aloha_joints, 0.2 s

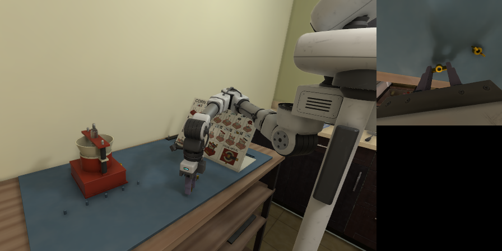R joints 27 101 -93 139 -85 80 89, 477 216 943, 0 0 -100, 37 -93 0, 34. Torso joints 678. Base. Camera 94 659 1362, 65 -70 -30, -71 -70 7
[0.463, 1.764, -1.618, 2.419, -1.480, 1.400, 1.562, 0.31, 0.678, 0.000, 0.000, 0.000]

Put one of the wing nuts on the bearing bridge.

[0.467, 1.773, -1.595, 2.417, -1.455, 1.409, 1.556, 0.22, 0.678, 0.000, 0.000, 0.000]
